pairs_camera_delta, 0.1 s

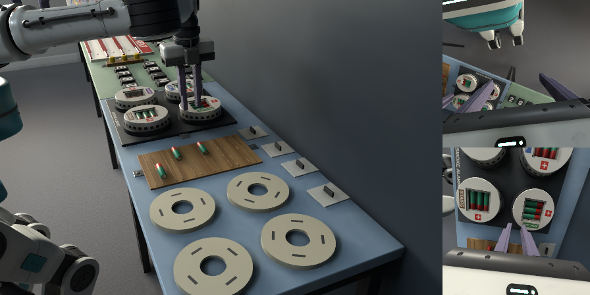R -81 -118 1028, 3 86 51, 92 -22 32, 26. L -520 -373 1049, 2 86 50, -81 -28 52, 128. Base. Camera 483, -2 -86 -51

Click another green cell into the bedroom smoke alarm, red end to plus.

R: position x=+13 y=+30 z=-41 rotation rx=-0.4 ry=-0.1 rz=+0.1 | L: rotation rx=+0.1 ry=+0.0 rz=+0.0 | base forward=+0 left=+0 turn_left=+0.0
